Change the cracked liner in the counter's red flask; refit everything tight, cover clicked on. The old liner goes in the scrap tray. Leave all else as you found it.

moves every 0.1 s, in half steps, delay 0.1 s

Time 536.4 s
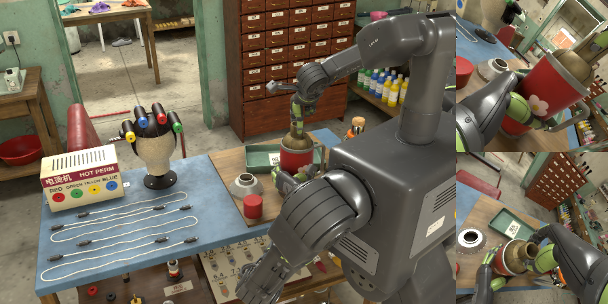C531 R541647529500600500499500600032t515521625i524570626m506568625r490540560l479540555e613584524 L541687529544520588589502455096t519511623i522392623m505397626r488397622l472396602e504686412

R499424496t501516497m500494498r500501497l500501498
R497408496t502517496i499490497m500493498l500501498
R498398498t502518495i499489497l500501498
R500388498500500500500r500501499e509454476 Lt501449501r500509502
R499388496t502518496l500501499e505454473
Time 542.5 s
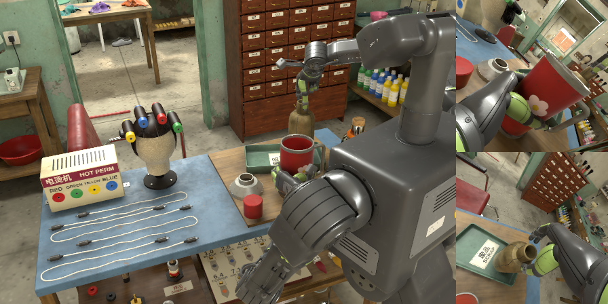C531 R551648575500600500500500600059t515510624i524584626m506584625r490541564l479539558e624590526 L541687529544520588589501455096t519511623i522392623m505397626r487397622l472396602e504686412

R526440466
R547462441
R569482418e581492477
R580492402e592500473
R585496395498500500500e596514470
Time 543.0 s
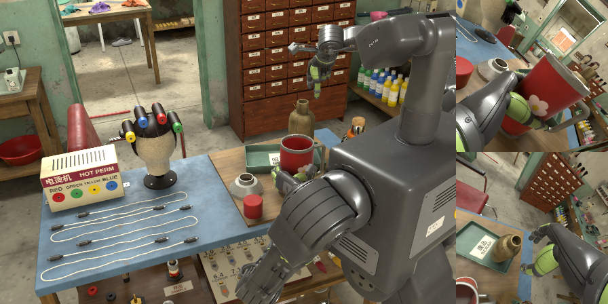C531 R561635564500600501500499600059t515510624i524584626m506584625r490541565l478539560e637585522 L541687529544520588589501455096t519511623i522392623m505397626r487397622l472396602e504686412

R585498395e591524467
R579500400e581530465
R569502410e569532467
R548510437
R527518464
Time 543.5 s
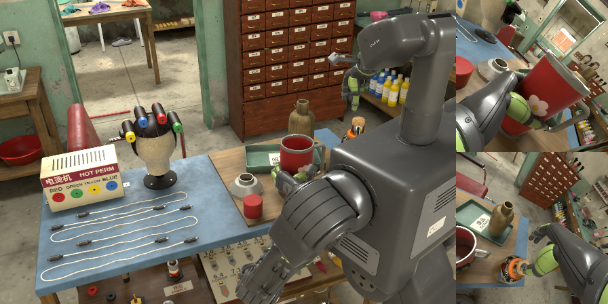C531 R583635538499600501500499600059t515510624i524584626m506584625r490541565l478539560e660591513 L542687529544520588589501455096t519511623i522392623m505397626r487397622l472396602e504686412

R509514486
hold
hold
hold
hold
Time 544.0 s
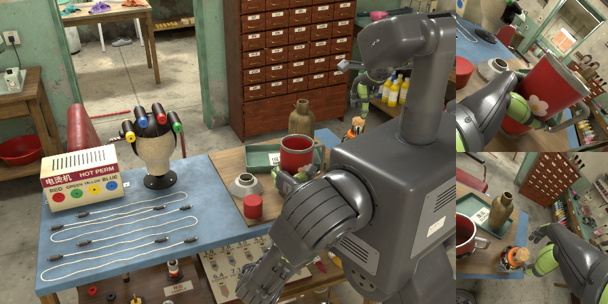C531 R587638534500600500500500600059t515510624i524584626m506584625r490541565l478539560e664594511 L541687529544520588589501455096t519511623i522392623m505397626r487397622l472396602e504686412

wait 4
R500518498t500503500i499499500m500499500
R502536498t500509500i499496500m500496500r500500499l501501499
R501552496t500503500i500499500m500499500r500500501l501500500
R499556496t500509499i500495499m500495499r500500499l500500498
R499546496t500497500i500500499m500500501r500499501l500500501
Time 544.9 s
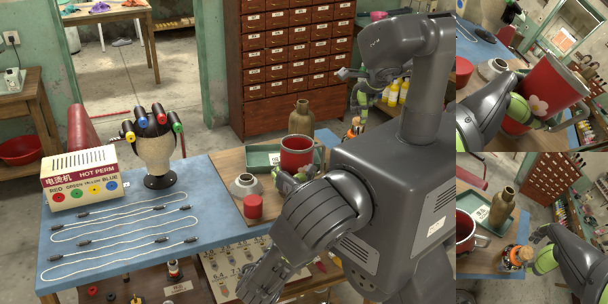C531 R587645534500600500500500600051t515516625i523581626m506582625r490541565l479539559e664597512 L542687529544520588589501455096t519511623i522392623m505397626r487397622l472396602e504686412

R500532498m500500501
R500516498i500502500m500502500r500500501
Ri500501501
hold
Rt500499500
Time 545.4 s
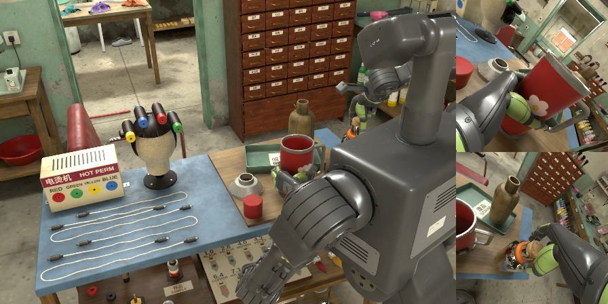C531 R587653534500600500500500600053t515513625i524582625m506582625r490540566l479539560e664600513 L542687529544520588589501455096t519511623i522392623m505397626r487397622l472396602e504686412

Rt500505500i500495500m500496501
hold
Ri500495500m500495500
Rt500504500i500495500m500494500
Rt500504500i500495500m500494500
Rt500504500i500494500m500495500
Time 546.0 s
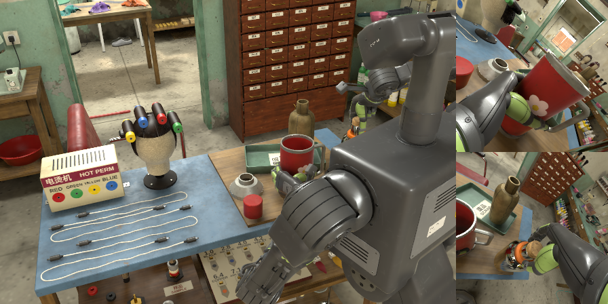C531 R587653534500600500500500600043t515518625i524575626m506576625r490540566l479539560e664600513 L542687529544520588589501455096t519511623i522392623m505397626r487397622l472396602e504686412

Rt500504500i500494500m500494500
Rt500504500i500499500m500494500
Rt500500499m500494500
Rt500507499i500495499m500498499r500500499l500500499
Rt501513497i499492498m500495497r500500497l500500497
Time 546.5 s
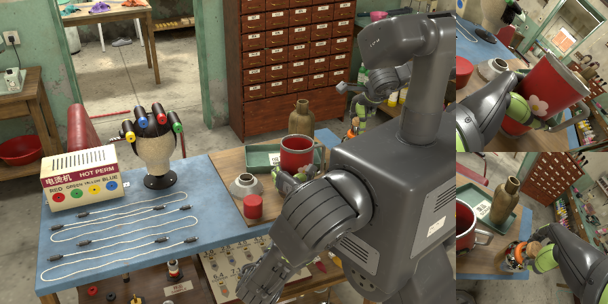C531 R587653534500600500500500600035t515520625i524571626m506569626r490540566l479539560e664600513 L542687529544520588589501455096t519511623i522392623m505397626r487397622l472396602e504686412

Rt500512498i499494499m500497498l501500497
Rt501512498i499494499m500496498r500500497
R500492498t501513497m500495498r500500497l501501497
R500484498i499493498
R500468498r500500497
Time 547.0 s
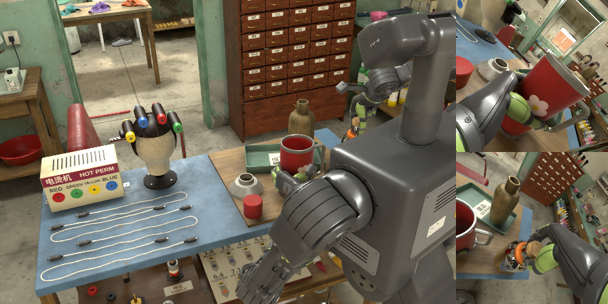C531 R587653534500600500500500600033t515522624i524570626m506569625r490540562l479539556e664600513 L542687529544520588589501455096t519511623i522392623m505397626r487397622l472396602e504686412

R500452498t501513497i499492498m500494498r500500497l500500498e500478492
R498430498t501515497i499491498m500493498l500500498e498474492
R495410497t501517496r500501497l500500498e497472495
R491394498l500501498e489460494
R485380497m500492497
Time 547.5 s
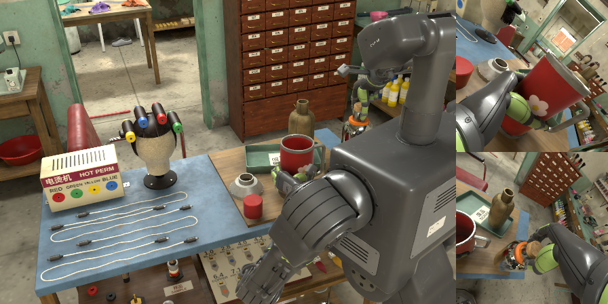C531 R587639534500600500500500600033t515522624i524570625m506569625r490540558l479540553e664594511 L542687529544520588589501455096t519511623i522392623m505397626r487397622l472396602e504686412

R471378496i499490498r500501499
R454382495
R433398493
R414414489t502517496r499501499l500501499e416420499
R398432488e403426497
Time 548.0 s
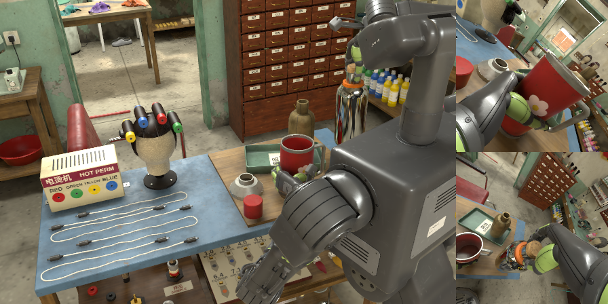C531 R577608533500600500500500600032t515522624i524570625m507569625r490542557l478541552e652577511 L542687529544520588589501455096t519511623i522392623m505397626r487397622l472396602e504686412

R389448488e395440497
R394470489e399458496
R402484490
R425498491
R443504493
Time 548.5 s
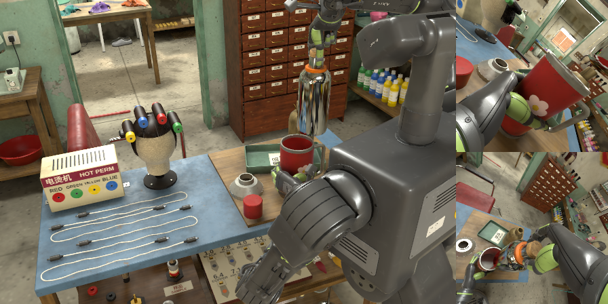C531 R549597530500600500500500600032t515522624i524570626m507569625r490542556l478542551e625562510 L541687529544520588589501455096t519511623i522392623m505397626r488397622l472396602e504686412

R466506495
R487508495
R497504496
hold
R500496498
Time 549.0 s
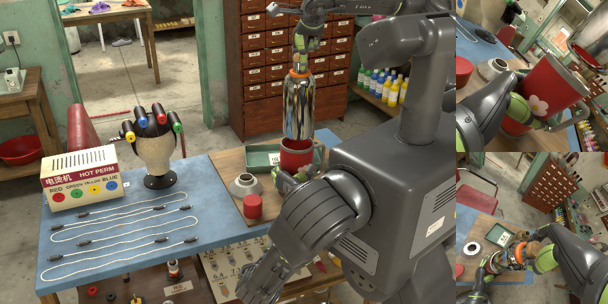C531 R541600529500600500499500600032t515522624i524570626m507569625r490542556l478542551e617562510 L541687529544520588589501455096t519511623i522392623m505397626r487397622l472396602e504686412

hold
R499498496
R495510497
R493524497
R493536497
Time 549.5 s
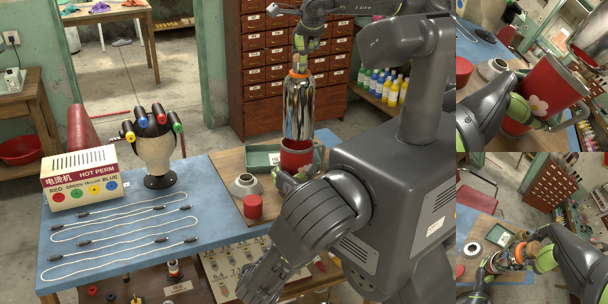C531 R540601529500600500500500600032t515522624i524570626m507569625r490542556l478542551e617562511 L541687529544520588589501455096t519511623i522392623m505397626r487397622l472396602e504686412

R497544496
R502558498
R504572497e499520515
R504586497e495524517 Lt501450501i499530506r501508501
R504596497e492532522
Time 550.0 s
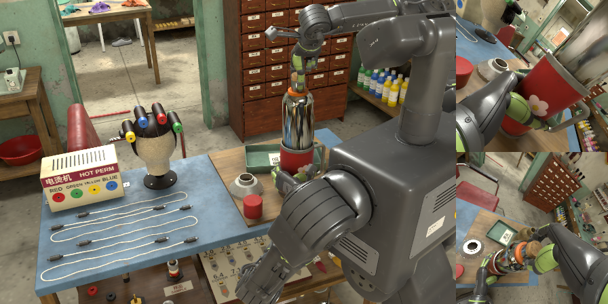C531 R540616529500600500499500600032t515522624i524570626m507569625r490542556l478542551e616567514 L541687529544520588589501455096t519511623i522392623m505397626r487397622l472396602e504686412

R505600497e488536523
R505600497
R504590497
R502576498
R501550496
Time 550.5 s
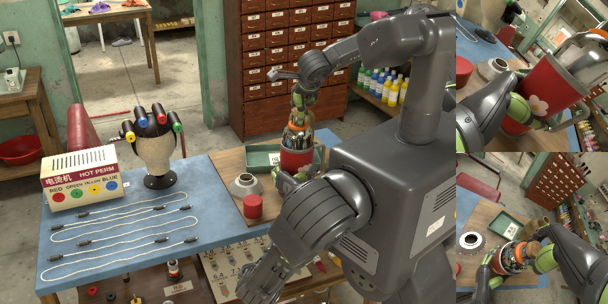C531 R541643529500600500499500600032t515522624i524570626m507569625r490542556l478542551e614577521 L541687529544520588589501455096t519511623i523391623m505397626r488397622l472396602e504686412

R501528496
R500510498
R502502498500502498500
Rm499493498r500501500
hold
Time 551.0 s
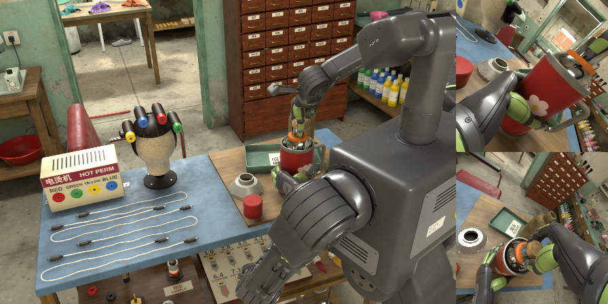C531 R541651529499600500500500600032t515522624i524570625m507569625r490542556l478542551e613580522 L541687529544520588589501455096t519511623i523391623m505397626r488397622l472396602e504686412

R500504498t502513498i499493499m499495499
Rt501504499i500498499m500498499r500499500
Rt500499500i500501500m501501500
Rt500497500i500503500m501503500
Rt500496500i500505500m501505500
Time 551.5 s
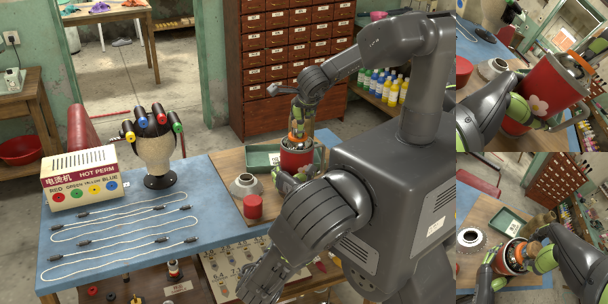C531 R541651529500600500500500600035t515520624i524571625m506570625r490542556l478542551e612580522 L541687529544520588589501455096t519511623i523391623m505397626r488397622l472396602e504686412

Rt500484500i500518500m500519500r500499504l500498504
R502498498t500486500i500515500m500516500l500499503
Rt500491500r500499507l501498506
Rl500500503
Rr500499504l500500503
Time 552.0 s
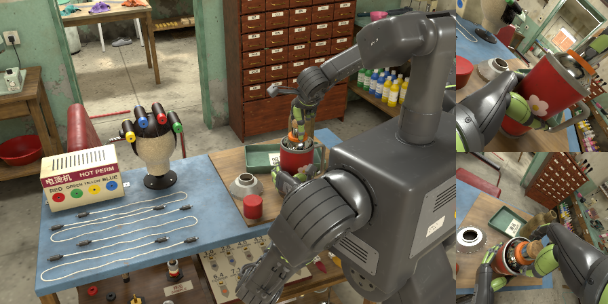C531 R541651529500600500500500600066t515506624i524587625m507587625r490541562l478540556e612580522 L541687529544520588589501455096t519511623i523391623m505397626r488397622l472396602e504686412

R500494498r500500502l500500502
R500476498r500500502
R500456498r500500502
R497434496502498500500l501500501
R497424496502496500500e514464481 Lt502450501i498532506
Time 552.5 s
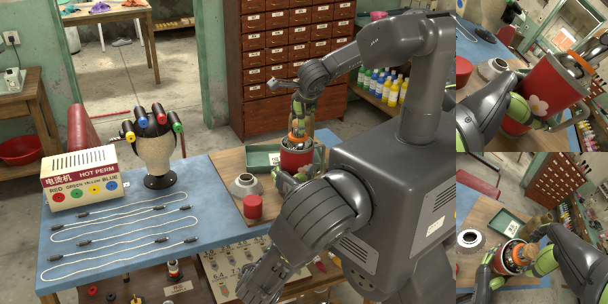C531 R541645529500600500500500600067t515506624i524587625m507588625r490540566l478540558e613578522 L541687529544520588589501455096t519511623i523391623m505397626r488397622l472396602e504686412

R491434498500494500500
R480460500500492500500l500499501
R462506502500490500500
R444548503500490500500
R429576504500488500500
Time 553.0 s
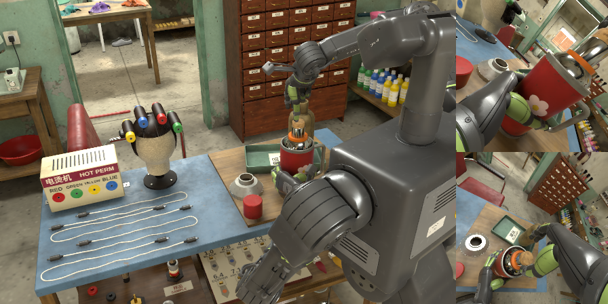C531 R535637530500600500493500600067t515506624i524587625m507588625r490540566l478539560e613574519 L541687529544520588589501455096t519511623i523392623m505397626r488397622l472396602e504686412

R424588505500484500500
R421594504500482500500
R419596504500482502500
R420594506502484502500
R422594506502484502500
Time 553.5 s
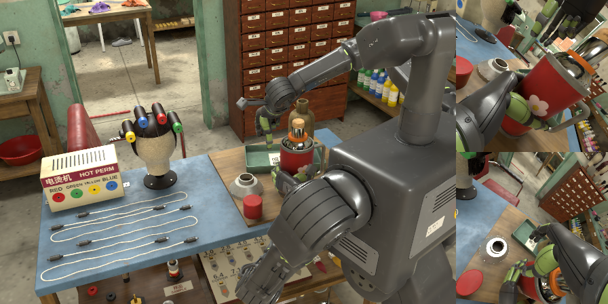C531 R514662532501600499478501598067t515506624i524587625m507588625r490540566l478539560e593587521 L541687529544520588589501455096t519511623i523392623m505397626r488397622l472396602e504686412

R433592503500484502500
R451586502500486502500e458574496
R476564501502490502500e482562502
R492540500502494502500e494534501
R500518500500498502500e498512500
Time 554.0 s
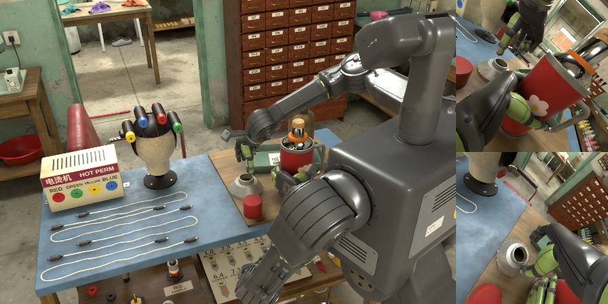C531 R501683533501600500467500594067t515506624i524587625m507588625r490540566l478539560e579605520 L541687529544520588589501455096t519511623i523392623m505397626r488397622l472396602e504686412

Re502506502
hold
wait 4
R502498500
hold
hold
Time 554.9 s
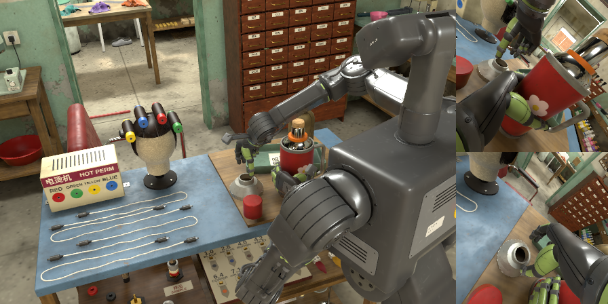C531 R501685533500600500466500594067t515506624i524587625m507588625r490540566l478539560e580607520 L541687529544520588589501455096t519511623i523392623m505397626r488397622l472396602e504686412

hold
R502520498t500504500i500499500m499498500
R502540498t500510500i500496500m499496500r500500498l501500498
R500546498t500504500i500498500m500498500r500500499l501500500
R500538498t500498500r500500501
R502520498i500501500m500501500r500500501l500500501
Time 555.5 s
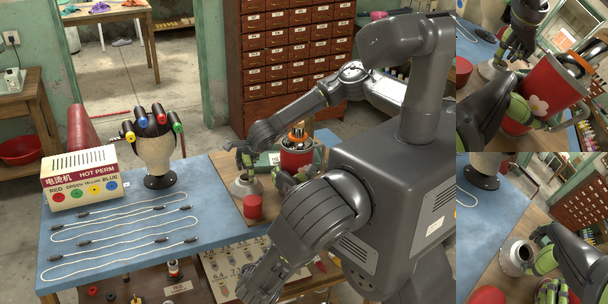C531 R501692533500600500466500594057t515512624i524585625m506585625r490540565l479539559e578611520 L541687529544520588589501455096t519511623i523392623m505397626r488397622l472396602e504686412

R502506498
hold
hold
Rt500505500i500495500m500495500
hold
Rt500505500i500495500m500495500
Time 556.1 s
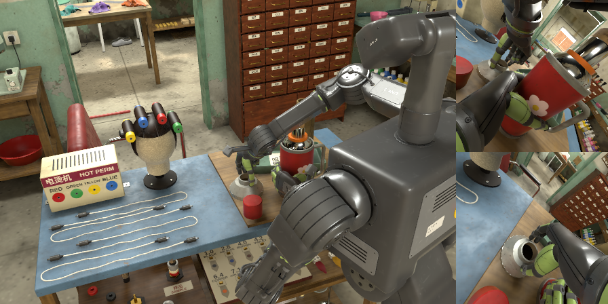C531 R501695533500600500466500594061t515509624i524585625m506585625r490540566l479539560e578613520 L541687529544520588589501455096t519511623i523392623m505397626r488397622l472396602e504686412

Rt500504500i500495500m500495500
Rt500504500i500495500m500495500
Rt500504500i500495500m500495500
Rt500504500i500499500m500496500
Rt500499500m500495500
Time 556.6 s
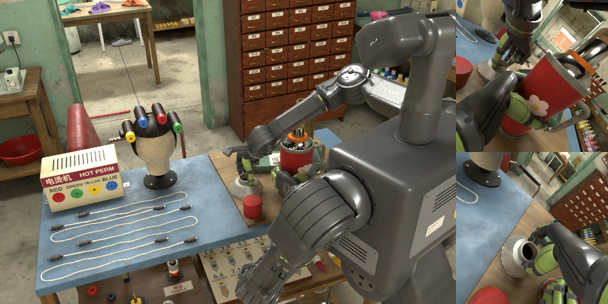C531 R501695533500600500466500594047t515515624i524577626m506576625r490540566l479539560e578613520 L541687529544520588589501455096t519511623i523392623m505397626r488397622l472396602e504686412

Rt500507499i499496499m500498499
Rt501521496i499489498m500492497r500500497l500500498
Rt503534491i498483497m500487496l501500497
Rt503536490i498482496m500485495r500500497
Rt503536490i498481496m500483495r500500497l501501497
R500496500i498480496r500500497
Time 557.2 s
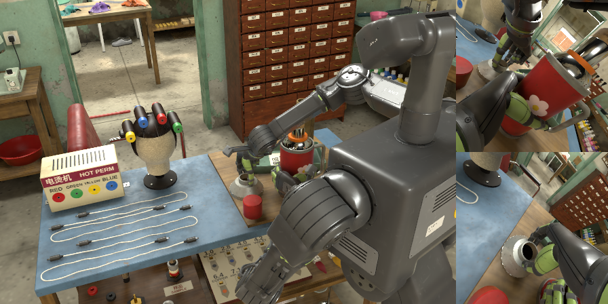C531 R501695533500600500466500594043t515517624i524576625m506575625r490540563l479539557e578613520 L541687529544520588589501455096t519511623i523392623m505397626r488397622l472396602e504686412

R500494500r500500497l500500498
Rt503536489r500500497l500500498
R502490498
R502478498500498500500t504536489r500501497l500501498
R500460498500496500500
